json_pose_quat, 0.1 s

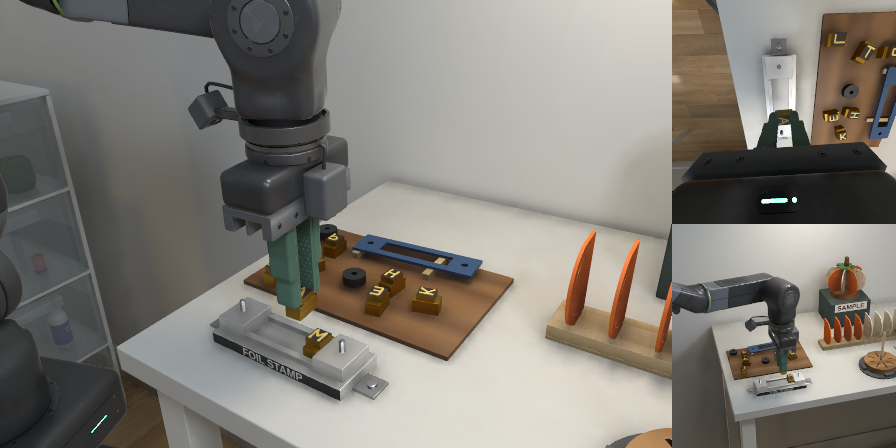R 520 -29 874, 0 1 -100, 27 96 1, 17. Camera 688 -443 1144, -27 86 -43, 96 28 -4
{"arm": {"position": [0.520, -0.029, 0.874], "rotation": [0.002, -0.138, -0.990, -0.005], "gripper": 0.017}}

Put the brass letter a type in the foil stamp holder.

{"arm": {"position": [0.522, -0.036, 0.867], "rotation": [0.001, -0.168, -0.986, -0.001], "gripper": 0.000}}
